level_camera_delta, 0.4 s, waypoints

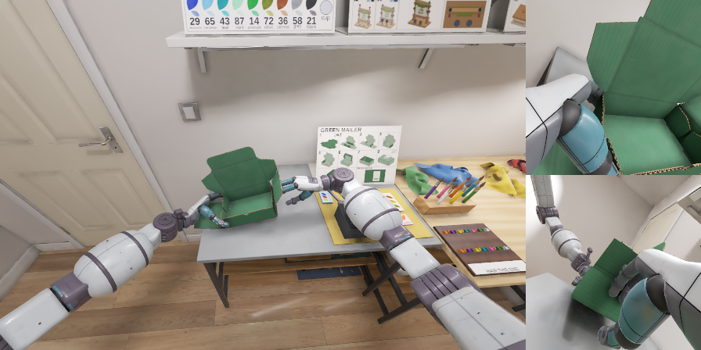R 89 622 536, -71 71 -1, -71 -70 -4, 53, tips 22 19 153, 30 92 154, 6 92 154. L -154 678 522, 94 33 6, 7 -3 -100, 119, tips 19 22 146, 26 -142 144, 7 -141 148. Base. Camera 1523, 0 67 74, 100 0 0

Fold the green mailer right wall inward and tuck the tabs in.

R472521500501500469486t501514498i500493500m500496500 L512499498501502502500t503486504i503504502m499509503 B500500500
